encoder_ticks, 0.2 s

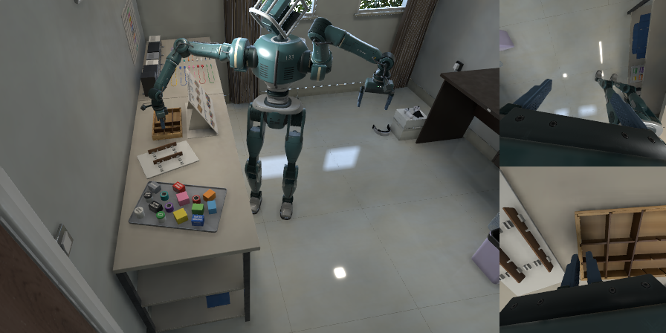R joints 36 96 -77 79 -74 51 36, 258 -643 895, 0 1 -100, -85 -53 0, 13. L joints 140 -10 110 108 44 72 99, 313 475 1216, 0 0 -100, 0 -100 0, 110. Torso joints 499. Base. Camera 1644 190 1984, -72 -16 -68, -21 98 0
2458,3141,1168,2949,1206,2632,2455,13,3639,1929,3295,3279,2543,2862,3176,110,499,0,0,2048

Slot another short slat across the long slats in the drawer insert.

2492,3049,1239,2890,1121,2721,2464,13,3639,1929,3295,3279,2544,2862,3176,110,499,0,0,2048
